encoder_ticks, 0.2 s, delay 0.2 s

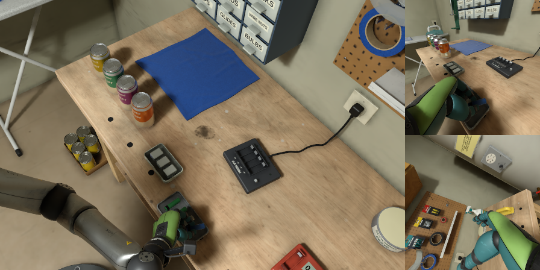R joints 14 22 18 142 20 -71 116, 505 -322 363, 85 51 14, 53 -81 -27, 96, tips 15 -12 123, 21 106 124, 4 106 125, -13 107 122, -28 104 102. L joints 35 -9 -56 88 -30 -115 128, 543 -45 50, 56 -11 -82, -23 -97 -3, 0, tips 15 -36 124, 16 -58 126, 7 -44 67, -10 -40 59, -21 -40 54. Camera 417 -272 941, 27 45 -85, 90 -44 5
2202,2295,2257,3669,2279,1235,3368,96,15,-12,123,21,106,124,4,106,125,-13,107,122,-28,104,102,2444,1944,1407,3046,1712,736,3504,0,15,-36,124,16,-58,126,7,-44,67,-10,-40,59,-21,-40,54

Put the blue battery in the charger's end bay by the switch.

2202,2295,2258,3669,2280,1235,3368,96,15,-12,123,21,106,124,4,106,125,-13,107,122,-28,104,102,2576,1992,1370,2949,1841,785,3603,0,18,-51,119,18,-42,120,7,-44,63,-10,-41,57,-21,-40,52
